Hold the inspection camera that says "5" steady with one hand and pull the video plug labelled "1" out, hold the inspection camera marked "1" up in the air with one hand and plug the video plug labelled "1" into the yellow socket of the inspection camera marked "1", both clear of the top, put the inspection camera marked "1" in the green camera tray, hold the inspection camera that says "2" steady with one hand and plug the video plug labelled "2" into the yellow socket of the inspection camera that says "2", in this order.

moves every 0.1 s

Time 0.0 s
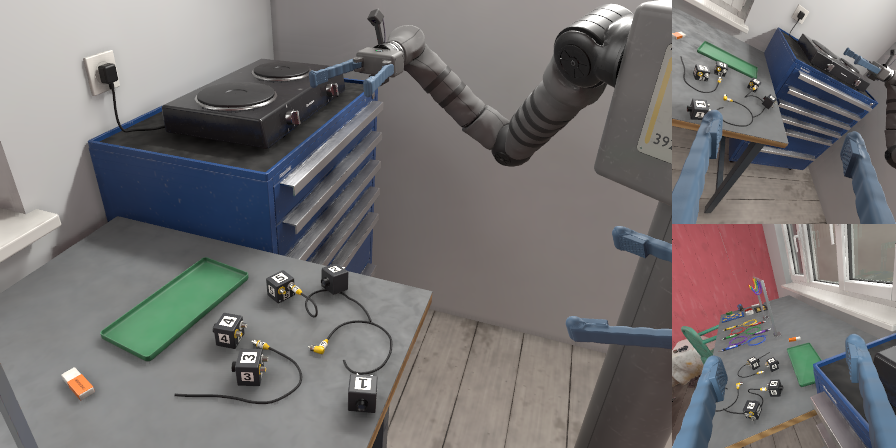C531 R501581517438510422422505562124e603624542 L574596375431523568558462572124e680638339

hold
Le505495492
Le513487479
Le520479467
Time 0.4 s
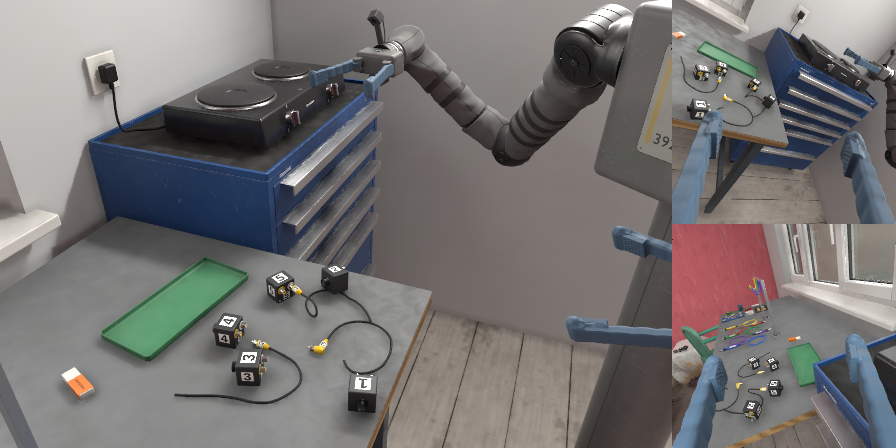C531 R501581517438510422422505562124e603624542 L574596375431523569558462572124e681636337

Le524472461
Le524468459
Le522465459
Le520463460
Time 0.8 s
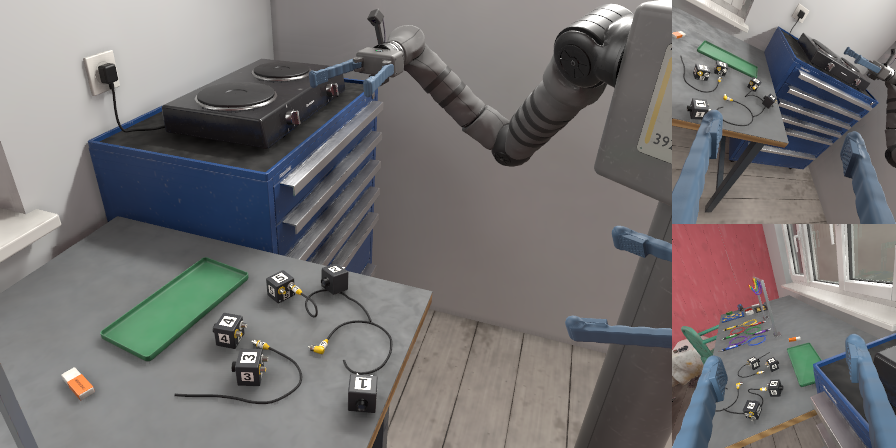C531 R501581517438510422422505562124e603624542 L574596375431523568558462572124e688627324

Le518461461
Le513469471
hold
hold
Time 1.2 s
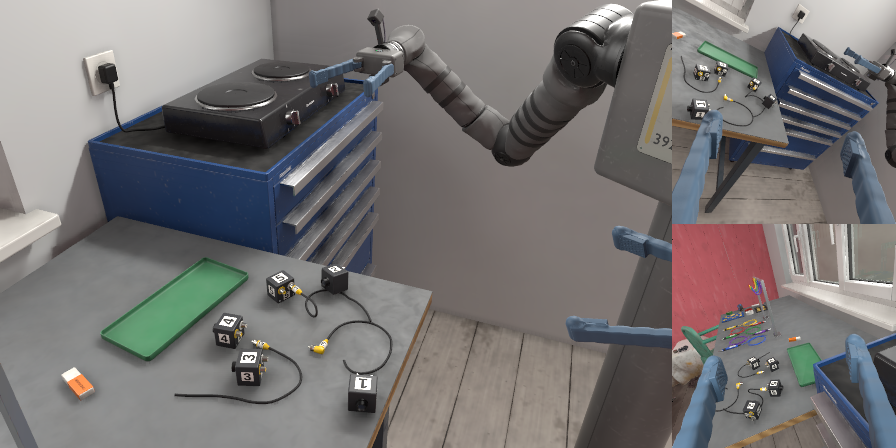C531 R501581517438510422422505562124e603624542 L574596375431523568558462572124e692617314

hold
hold
hold
R499501496501498500500 L495502503499500500497
R497503492503496500490 L489506508497501500474
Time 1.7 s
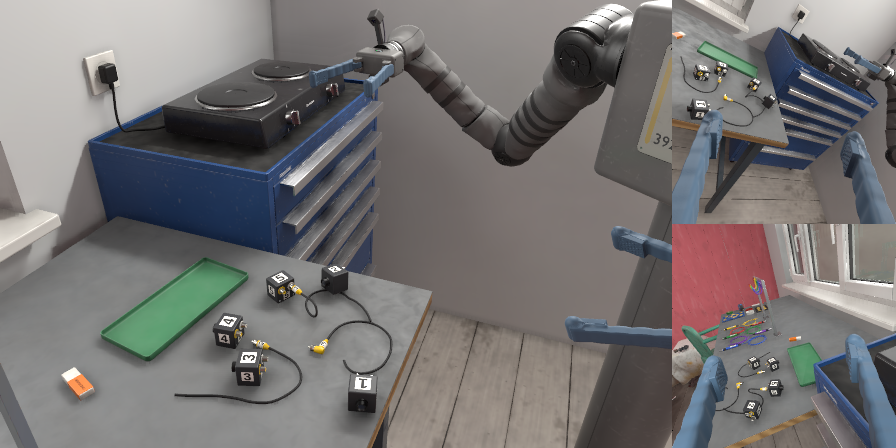C531 R501581516439510421421505562124e603624542 L573597376431523569558462572124e692616313

R493506483506491501500 L478511516494501500500
R490509476510487501482 L469517523491502501460
R487511469512483501500 L459522530488503501460
R486512465514481501479 L453525534486503501463
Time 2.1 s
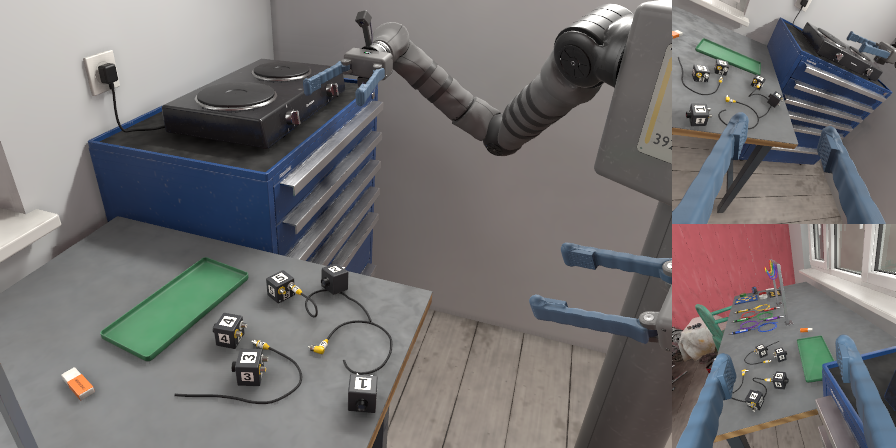C531 R498583510448516416415499552106e598619547 L565601382432528568560468573075e681619313

R485513463515479501500 L449527537485503500500
R485513462515479501493 L448528538485503500470
R485513462515479501500 L448528538485503500500
R485513462515479501500 L447528538484503501489
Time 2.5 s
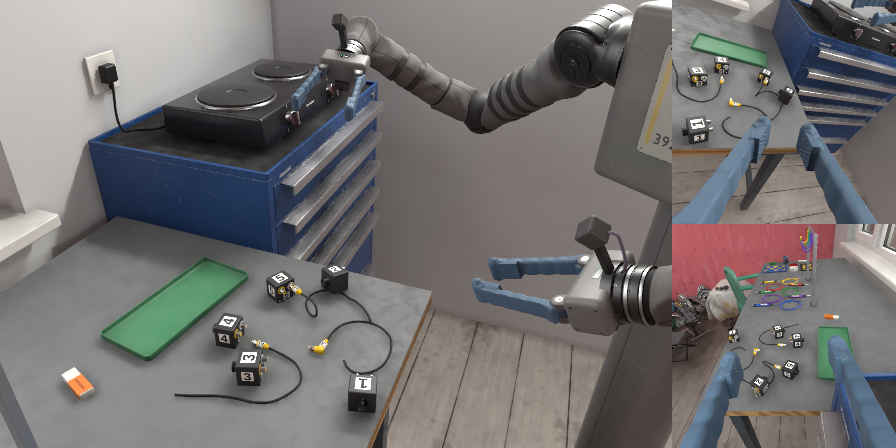C531 R492587496471532410404491527091e586608554 L547611395435539565564482575026e658623317

R485514463515479501500 L447528539484503501500
R485516463515479502495 L447528539484503501500
R485521464515480502500 L447528539484503500500
R485526464515480502492e454451497 L448528537485503500500
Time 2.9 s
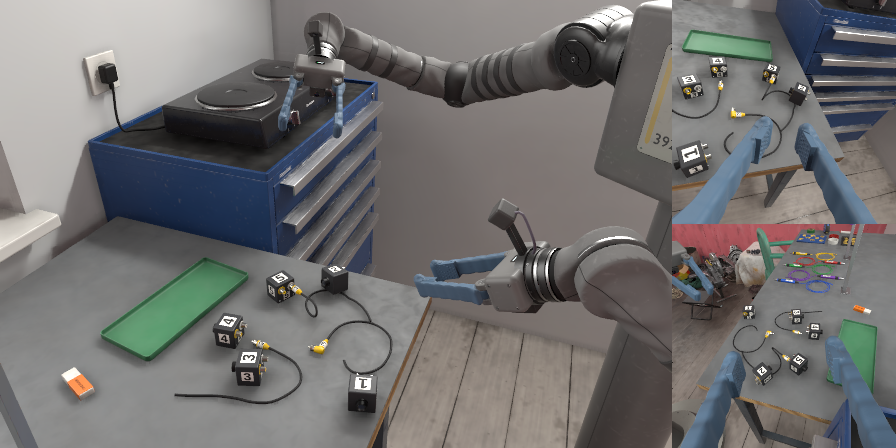C531 R488592486490544411401487505086e572593557 L533618406436548561566494575025e637622324

R486531468514482501500e457455493 L452526534486503500500
R487533472513484501500e461463489 L457523531487503501500
R488535476511486502491e464478482 L461520528488503501500
R488537477511486502500e464498472 L462520528489502501500
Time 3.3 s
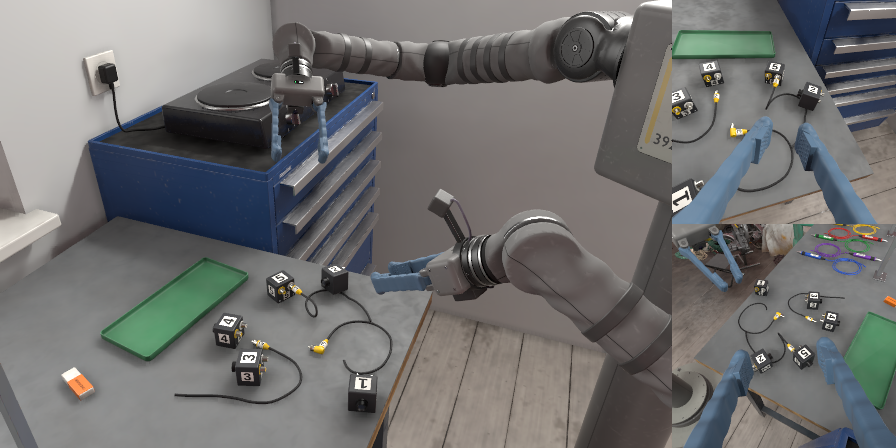C531 R483603475508558419402487482069e558580554 L517627418438556555569506572025e621619333

R487539475511485502500e463511463 L461521528489502501500
R487542471512484501492 L458523530488502501500
R486545467514482502500 L454524533487503501500
R485548465515480502496 L452525534486503501500e454473541
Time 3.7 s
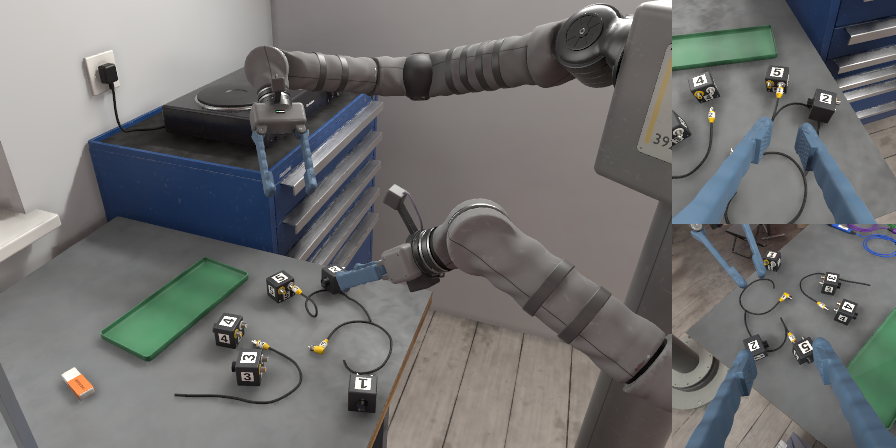C531 R479617466521568429408490463057e546584541 L504634428439562549571516568025e609614344

R484550464515479502500 L454524534487503501500e454465538
R484549464515480502500 L460520528488502501500e459462531
R484547466515481502500 L469515521491502501500e468466524
R487539472513483502500 L480510513e479475516
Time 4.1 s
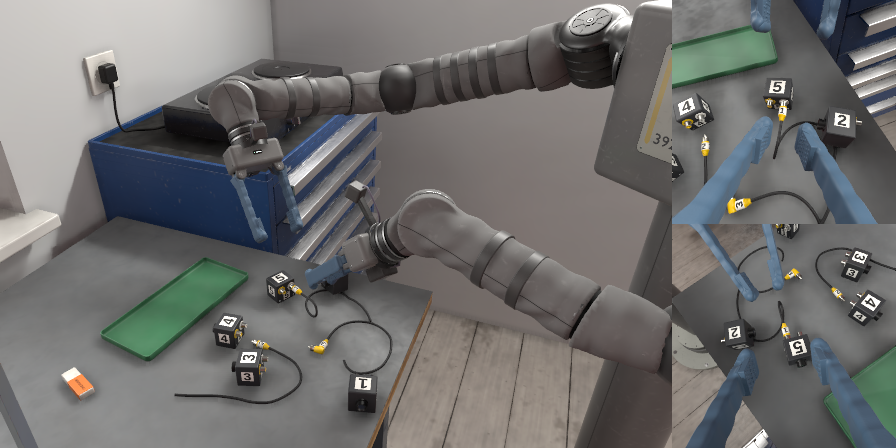C531 R474633455534577447418496442057e532584521 L492641437440568543573525564025e596604355

R490530479511487502500 L489505506497500500500
R493519487507492502500
R496510493504496501500
hold
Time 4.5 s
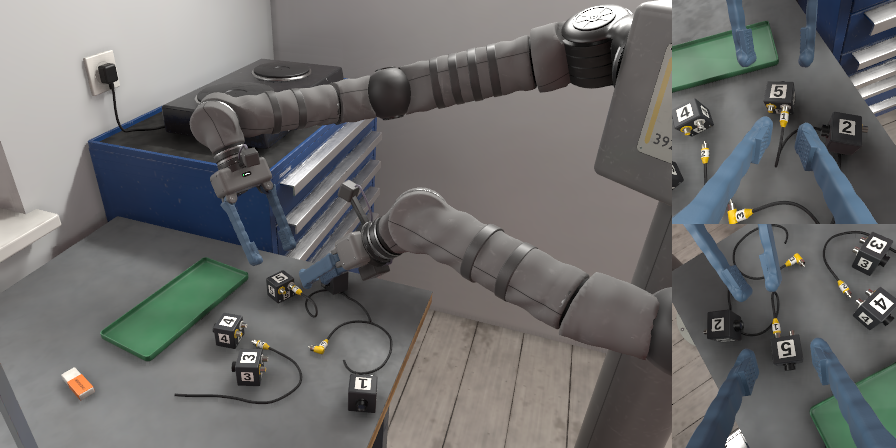C531 R472639451538581456424500435057e526582507 L490641438440568541573526563025e593600357

hold
L500500500
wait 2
R501506498 L498503502
R502513497 L495507503
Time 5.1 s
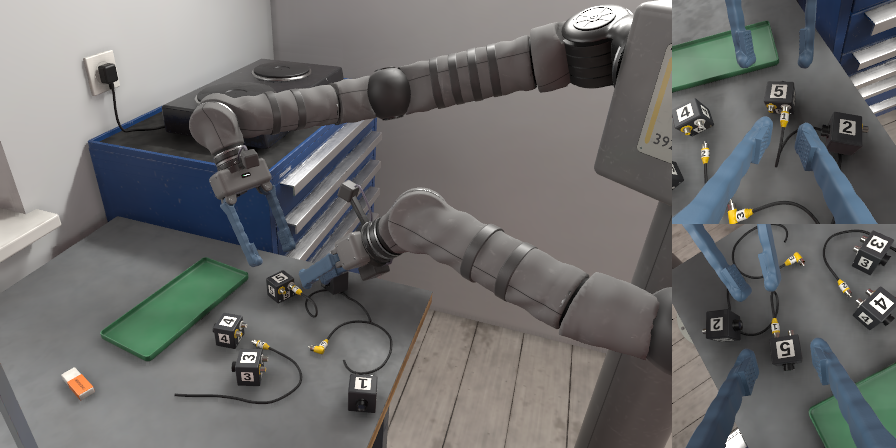C531 R471639451538582456424500435057e526582506 L490641438440568541573526563025e593600357

R505524494 L490515506
R506531493500500501500 L487520509e495500519
R507532493 L485524510e493496521
R506528494 L485524509500500501500e494496521
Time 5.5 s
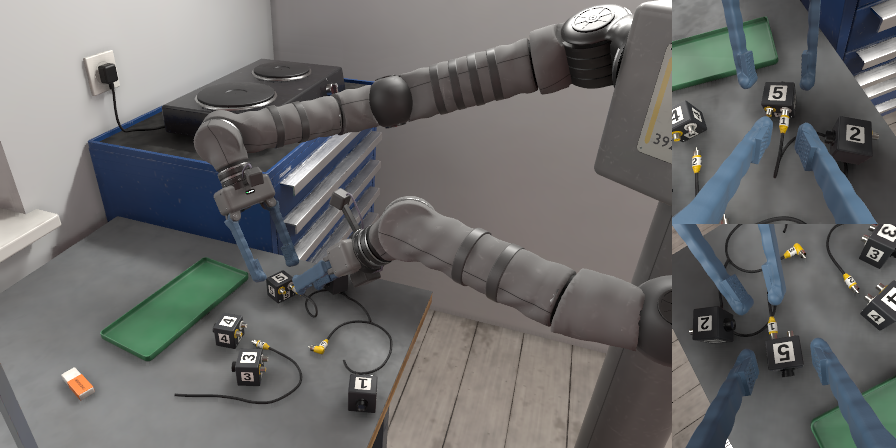C531 R473646449538582457424500435057e527587505 L487646440440569542573525563025e591600362

R504521495 L487521506e496499519
R503515496 L490517504
L493513502
R501504499 L496509502
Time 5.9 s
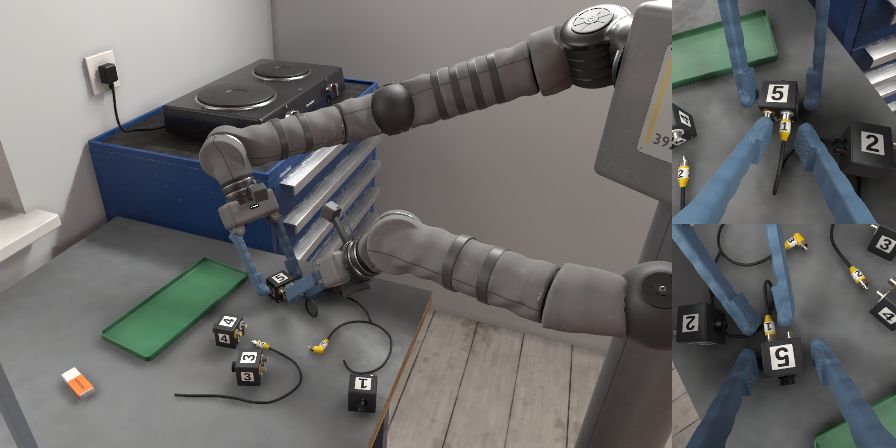C531 R474653447537582456424500435057e528589504 L483653442440568542573526563025e590600368

hold
hold
L499501500
R500500500500500500460 L499501500500500500475
R500500500500500500460
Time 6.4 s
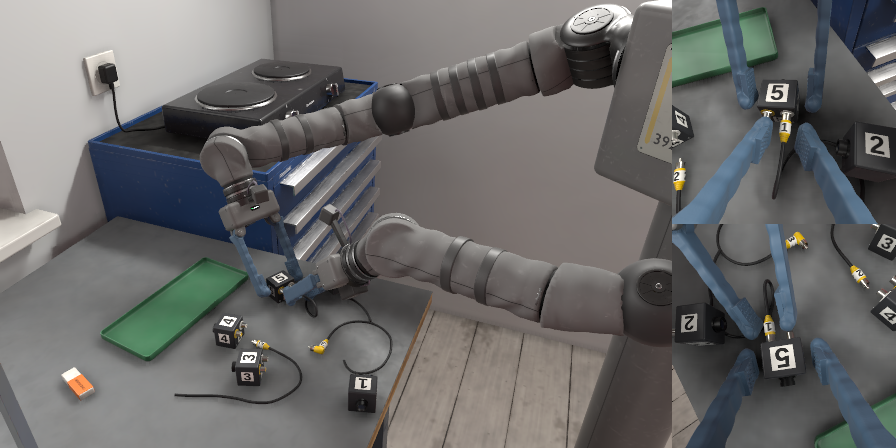C531 R474654447537582456424500435057e528590504 L482654442440568542573526563025e590600369

R500500500500500500460
hold
R500500500500500500460
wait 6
L501500499
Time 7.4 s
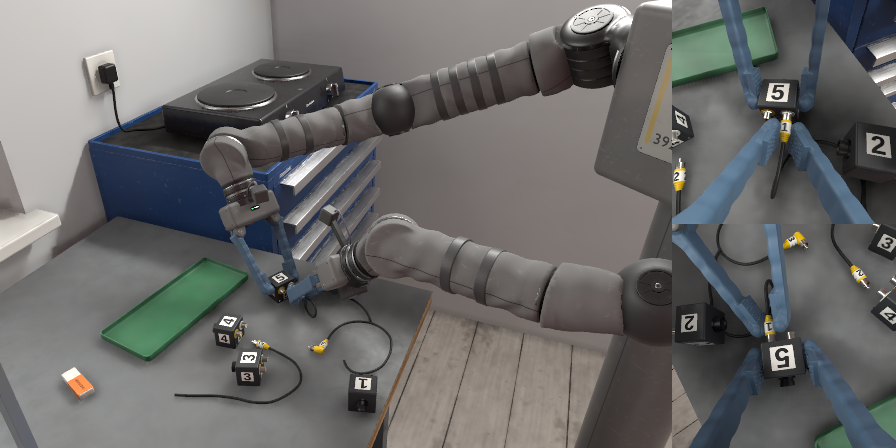C531 R474654447537582457424500435039e528590504 L482654442440568542573526563009e590600369

L503500498
L505500495
L507500492
L509500490
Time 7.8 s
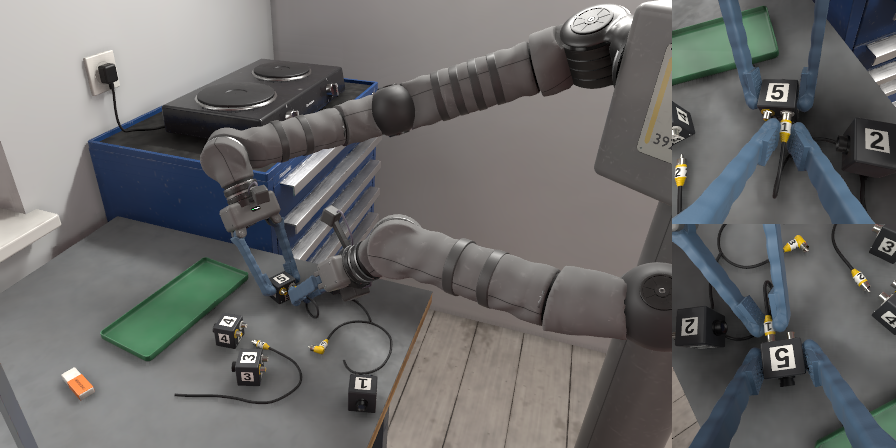C531 R475654447538582456425500434039e528590504 L483654441439568542573526563009e591600368

L510500489
R496500504501500501500 L509500490
L508500491
hold
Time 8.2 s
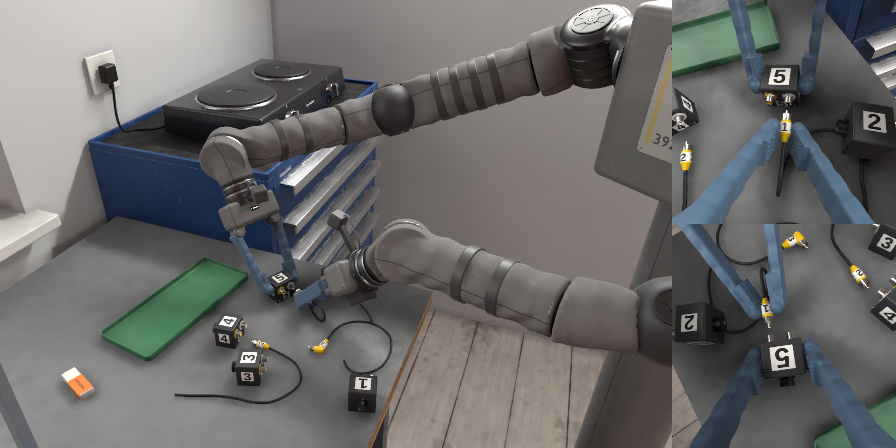C531 R474654447537582457424500434039e528590504 L486654438440568542573526563009e592602363

hold
L500500499
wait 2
R500500500500500500518
hold
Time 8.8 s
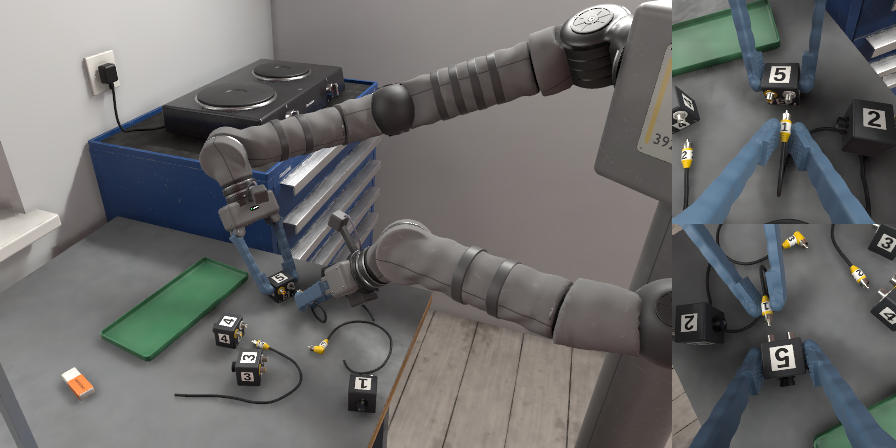C531 R474654447537582457425500434039e528589504 L486654438440568542573526563009e592602362

hold
hold
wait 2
R500498501 L501497499
R499494502 L503492498
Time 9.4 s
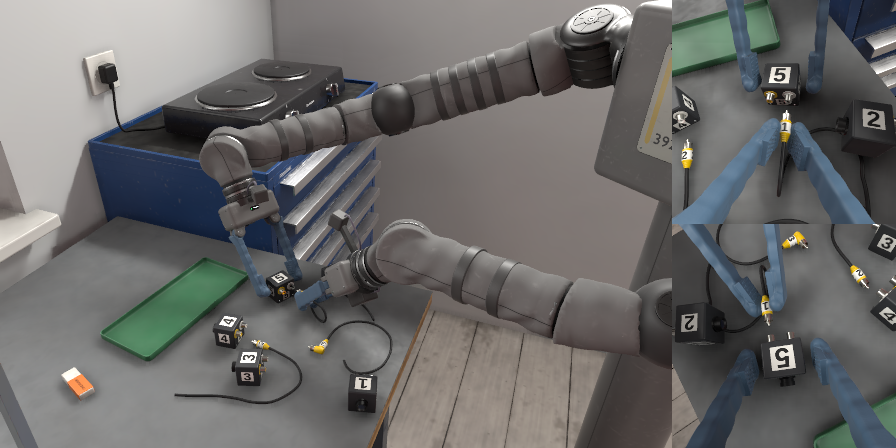C531 R474654447537582457425500434057e528589504 L486654438440568542573526563009e592602362

R498486503 L506482494
R496477505 L510469491
R496469502500501499500 L515459487
R499464497499504498500 L521452484
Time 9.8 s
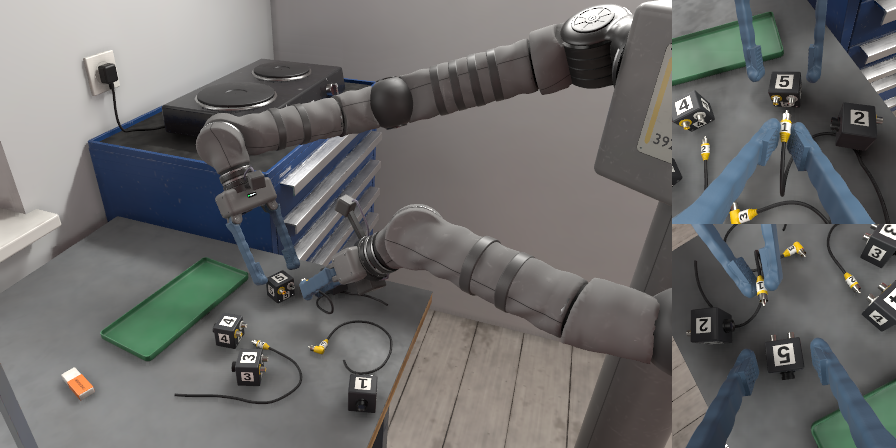C531 R473646449537582457424500435057e527587506 L489644435439568541573526563009e593599356

R508466485498508496500 L530452481
R517470470497512494500e508511512 L539456478
R526477456496515492500 L547463477
R532482447496518491500 L553468475
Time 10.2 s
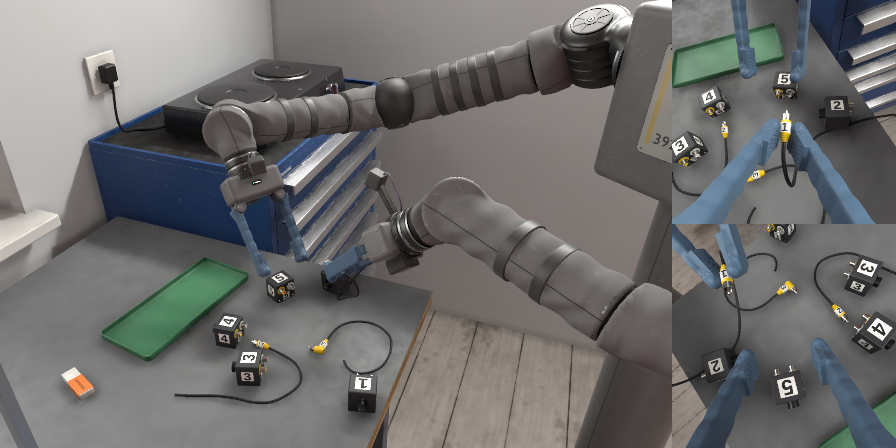C531 R477638441536579451418502443057e529588509 L499632429439568541572527564009e596595341

R534485443496520491500 L557472475
R535487442496521492500 L559474475
R534490444498520494500e518535496 L557476476
R532494448502519496500e515531491 L554478477
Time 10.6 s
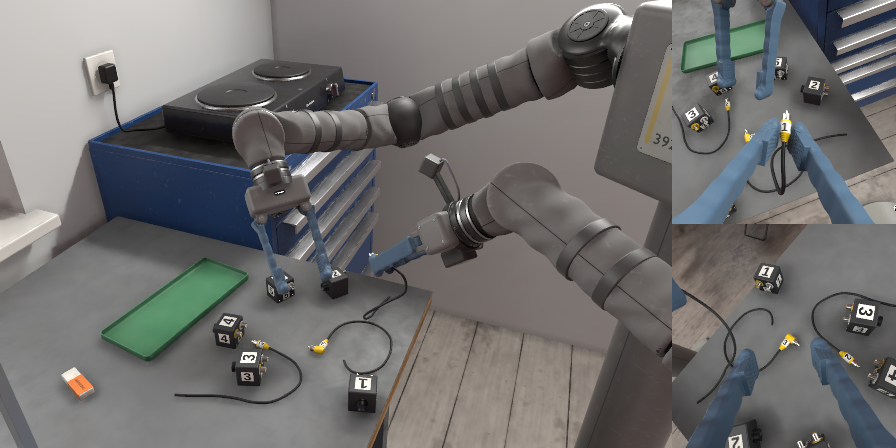C531 R489634421530575441407508464057e534598510 L519622420439567541572527564009e604592326

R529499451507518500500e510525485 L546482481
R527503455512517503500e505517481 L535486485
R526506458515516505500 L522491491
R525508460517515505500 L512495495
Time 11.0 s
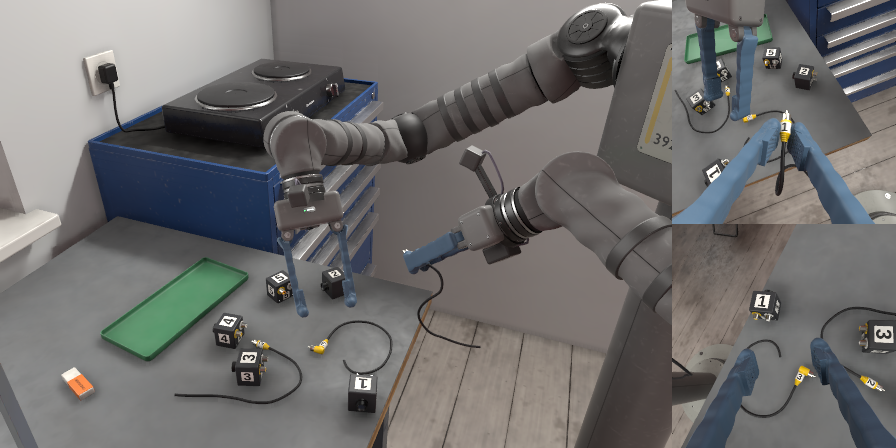C531 R497635406517583447402509483057e536605505 L529618415439568542573526563009e610590318

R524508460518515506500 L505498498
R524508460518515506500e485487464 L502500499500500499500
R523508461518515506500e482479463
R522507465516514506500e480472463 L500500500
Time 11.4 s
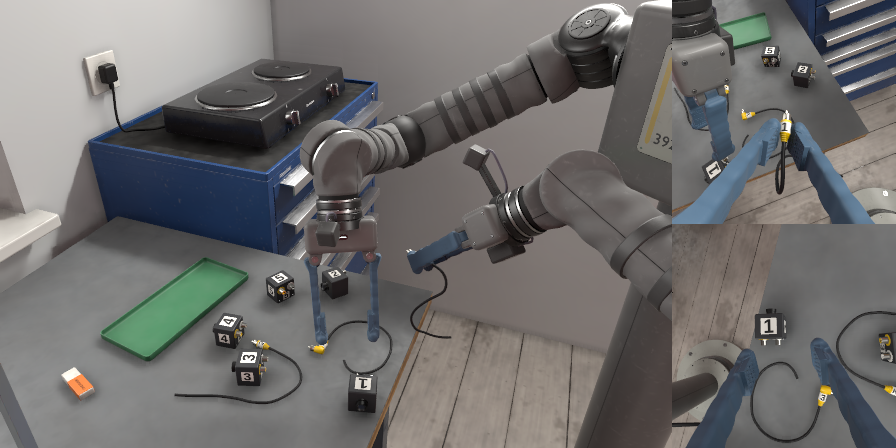C531 R505637394505593463400505501057e532602494 L530618415440568542573526563009e610589317

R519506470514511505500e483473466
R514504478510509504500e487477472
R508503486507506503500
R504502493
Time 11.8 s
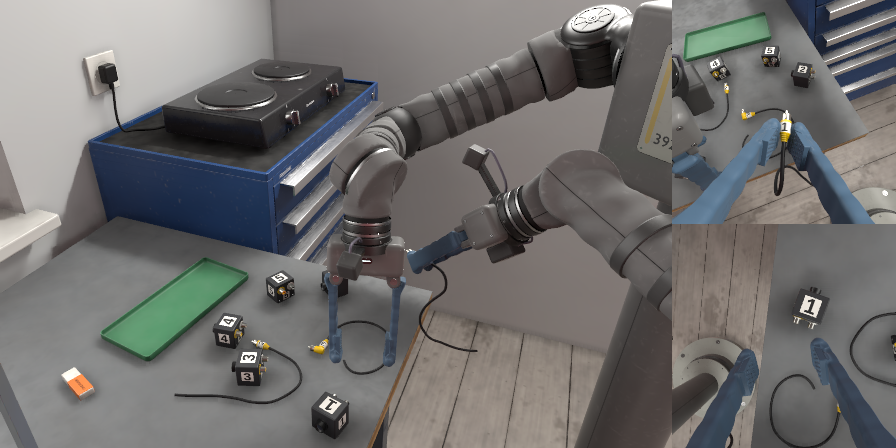C531 R509639387497596473401500511057e527595484 L530618415440568542573526563009e610589317

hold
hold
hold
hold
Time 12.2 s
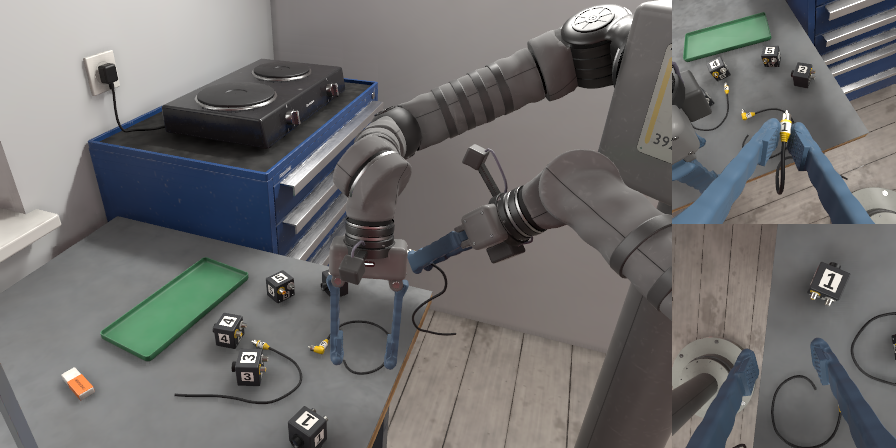C531 R509639386497597474401500511057e527594483 L530618415440568542573526563009e610589317

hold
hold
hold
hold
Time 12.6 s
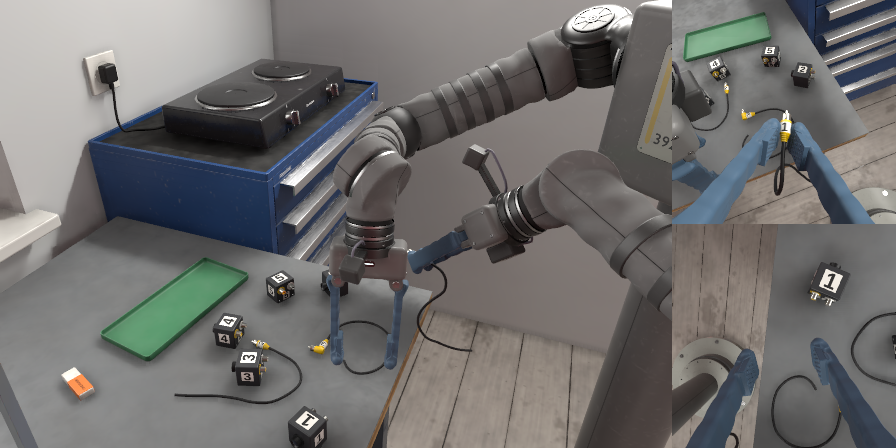C531 R509639386497597474401500511057e527594483 L530618415440568542573526563009e610589317

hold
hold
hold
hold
